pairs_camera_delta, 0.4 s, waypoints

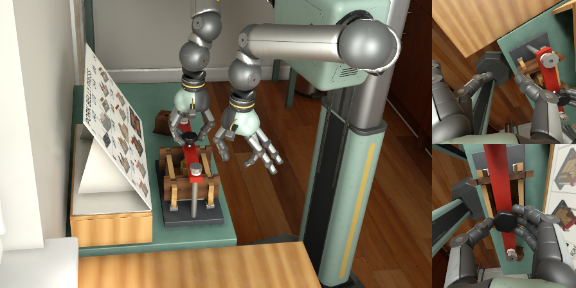R -68 -23 1638, -6 84 54, -99 0 -12, 39, tips 0 -27 144, 23 23 146, 0 30 147, -23 24 146. L 51 35 1511, -6 84 55, -92 -26 30, 38, tips 0 29 145, 23 -102 129, 0 -27 146, -23 -103 129. Base. Camera 1078, 6 -83 -55

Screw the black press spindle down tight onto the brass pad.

R: position x=-2 y=+1 z=-1 rotation rx=-2.7 ry=+43.3 rz=+27.9 grip=-16 thumb thumb_x=+0 thumb_y=+11 thumb_z=-3 index index_x=+0 index_y=-5 index_z=-1 middle middle_x=+0 middle_y=-10 middle_z=-2 ring ring_x=+0 ring_y=-6 ring_z=-1 | L: position x=+0 y=+0 z=+0 grip=-1 thumb thumb_x=+0 thumb_y=+0 thumb_z=+0 index index_x=+0 index_y=+0 index_z=+0 middle middle_x=+0 middle_y=+0 middle_z=+0 ring ring_x=+0 ring_y=+0 ring_z=+0 | base forward=+0 left=+0 turn_left=+0.0
